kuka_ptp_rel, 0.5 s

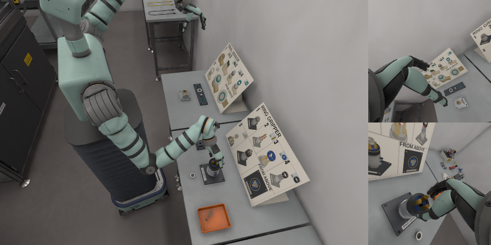R joints 13 22 3 106 42 -143 129, 404 -419 143, 1 2 -100, 16 -99 -2, 50, tips 13 8 105, 17 70 105, 3 71 106. L joints 123 48 -84 93 121 -98 102, 476 38 545, 0 0 -100, -100 0 0, 81, tips 13 10 103, 18 -89 104, 3 -90 105. Torso joints 416. Base. Camera 88 -750 960, 26 57 -78, 92 -39 2

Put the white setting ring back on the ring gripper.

R: PTP_REL {A1 -11.63, A2 1.30, A3 -3.11, A4 11.50, A5 -0.23, A6 2.76, A7 -1.26}
R: GRIP(36.1)
R: SET_thumb({thumb_x -0.3, thumb_y 4.9, thumb_z -0.9})
R: SET_index({index_x 0.3, index_y -4.6, index_z -1.0})
R: SET_middle({middle_x -0.5, middle_y -2.9, middle_z -0.9})
L: PTP_REL {A1 0.06, A2 -0.09, A3 -0.01, A4 -0.05, A5 0.04, A6 -0.04, A7 0.06}
